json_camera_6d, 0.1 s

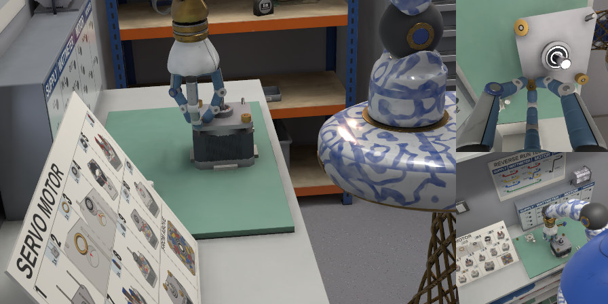R -53 -62 1226, 6 88 47, 82 23 -53, 15, tips 0 -17 147, 13 7 147, -12 7 147. Base. Camera 583, -5 -90 -43
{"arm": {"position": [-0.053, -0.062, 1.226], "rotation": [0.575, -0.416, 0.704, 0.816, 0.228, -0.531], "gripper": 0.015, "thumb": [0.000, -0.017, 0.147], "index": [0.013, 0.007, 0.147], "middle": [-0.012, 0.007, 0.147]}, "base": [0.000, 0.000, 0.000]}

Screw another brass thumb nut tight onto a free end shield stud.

{"arm": {"position": [-0.054, -0.062, 1.225], "rotation": [0.882, -0.274, 0.382, 0.466, 0.394, -0.793], "gripper": 0.000, "thumb": [0.000, -0.002, 0.140], "index": [-0.001, -0.001, 0.138], "middle": [0.001, -0.001, 0.138]}, "base": [0.000, 0.000, 0.000]}
